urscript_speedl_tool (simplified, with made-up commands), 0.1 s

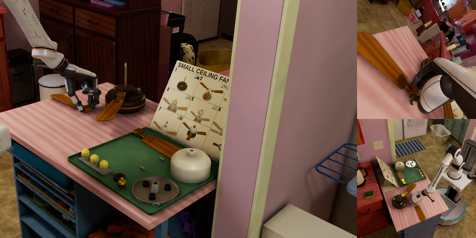R -337 740 1665, 25 95 -21, 64 0 77, 25, tips 22 46 175, 33 92 177, 9 92 177, -14 58 82, -30 58 74. Base. Camera 765, 2 42 91, 100 -6 0

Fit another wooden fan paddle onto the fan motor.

speedl(in_tool([-0.025, -0.001, -0.071, 0.00, 0.00, 0.00]), a=5)
rq_move(236)
set_thumb([0.000, 0.010, -0.009])
set_index([0.000, 0.000, 0.000])
set_middle([0.000, 0.000, 0.000])
set_ring([0.004, 0.014, -0.004])
set_little([0.000, 0.000, 0.000])
set_base([0.000, 0.000, 0.00])
